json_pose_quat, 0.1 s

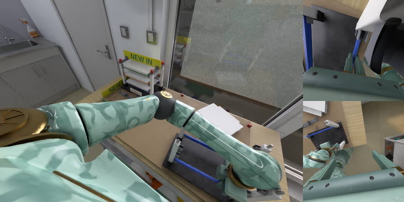R 324 -297 411, 0 0 -100, 0 -100 0, 110. L 312 -126 120, -1 0 -100, -99 -11 1, 7. Base. Head 34 45. Camera 100 46 641, 58 40 -71, 57 -82 0
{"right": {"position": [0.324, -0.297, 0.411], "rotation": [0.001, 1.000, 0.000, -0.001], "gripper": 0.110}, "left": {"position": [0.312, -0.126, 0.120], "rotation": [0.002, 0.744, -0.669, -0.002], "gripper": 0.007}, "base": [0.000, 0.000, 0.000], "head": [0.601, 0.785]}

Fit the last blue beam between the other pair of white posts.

{"right": {"position": [0.324, -0.298, 0.411]}, "left": {"position": [0.314, -0.125, 0.117], "rotation": [0.002, 0.738, -0.675, -0.002], "gripper": 0.000}}
